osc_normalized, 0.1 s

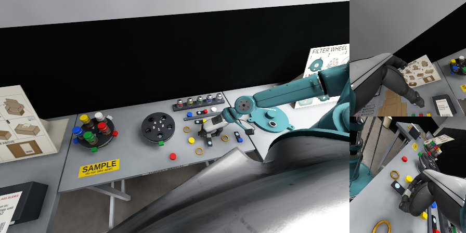R 280 -326 24, 1 0 -100, 45 89 0, 7, tips 19 31 106, 18 61 108, 6 44 66. L 445 351 529, 0 0 -100, -100 0 0, 96, tips 15 12 123, 21 -106 124, 4 -106 125. Base. Head -31 54. Camera 104 -38 588, 51 -31 -81, -52 -85 0

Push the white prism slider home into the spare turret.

[0.134, 0.028, 0.035, 0.005, 0.002, -0.071, 1.00, -0.006, 0.002, 0.002, 0.000, 0.000, 0.000, 0.000, 0.000, -0.008, 0.000, 0.000, 0.000, 0.000, 0.000, 0.000, -1.00, 0.000, 0.000, 0.000, 0.000, 0.000, 0.000, 0.000, 0.000, 0.000, 0.000, 0.000, 0.000, 0.000, 0.000]
